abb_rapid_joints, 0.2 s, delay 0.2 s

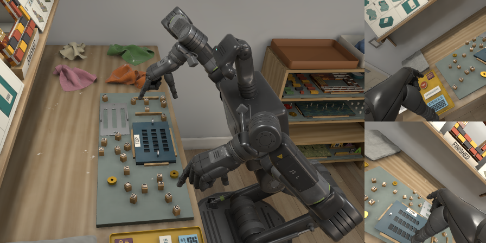R joints 153 15 -82 100 -81 99 -94, 437 22 243, 0 0 -100, 100 0 0, 72, tips 15 -12 123, 16 105 124, 6 44 75, -10 40 67, -22 39 60. L joints 61 103 7 107 113 -95 22, 373 423 237, 1 -13 -99, -100 4 -1, 72, tips 15 12 123, 15 -105 124, 6 -44 75, -10 -40 66, -21 -39 60. Torso joints 94. Base. Camera 592 1049 894, -19 -79 -58, -98 18 8
T_ROB_R: MoveAbsJ [152.8,15.4,-81.7,99.9,-81.1,98.7,-94.3], vmax, fine, tool0;
T_ROB_R: g_MoveTo 71.9;
T_ROB_R: Set_thumb [15.1,-12.3,123.0];
T_ROB_R: Set_index [15.6,105.5,123.8];
T_ROB_R: Set_middle [6.3,43.7,74.8];
T_ROB_R: Set_ring [-10.2,40.2,66.5];
T_ROB_R: Set_little [-21.8,38.7,59.7];
T_ROB_L: MoveAbsJ [61.1,102.7,7.0,107.2,112.6,-95.0,22.2], vmax, fine, tool0;
T_ROB_L: g_MoveTo 72.0;
T_ROB_L: Set_thumb [15.1,12.3,123.0];
T_ROB_L: Set_index [15.2,-105.4,123.7];
T_ROB_L: Set_middle [5.8,-43.9,74.8];
T_ROB_L: Set_ring [-10.1,-39.9,66.4];
T_ROB_L: Set_little [-21.2,-38.8,60.0];
Set_torso [94.2];
Set_base [0.0,0.0,0.0];

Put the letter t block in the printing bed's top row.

T_ROB_R: g_MoveTo 71.8;
T_ROB_R: Set_thumb [14.9,-12.0,123.1];
T_ROB_R: Set_index [15.5,105.6,124.0];
T_ROB_R: Set_middle [6.3,43.7,74.7];
T_ROB_R: Set_ring [-10.3,40.1,66.7];
T_ROB_R: Set_little [-21.2,38.7,60.3];
T_ROB_L: MoveAbsJ [70.0,89.0,-5.9,105.4,108.7,-91.6,19.0], vmax, fine, tool0;
T_ROB_L: g_MoveTo 71.7;
T_ROB_L: Set_thumb [15.0,12.0,123.1];
T_ROB_L: Set_index [15.0,-105.7,124.2];
T_ROB_L: Set_middle [6.3,-43.5,75.4];
T_ROB_L: Set_ring [-10.5,-40.5,66.6];
T_ROB_L: Set_little [-21.7,-38.7,60.0];
Set_base [-0.2,0.0,0.0];
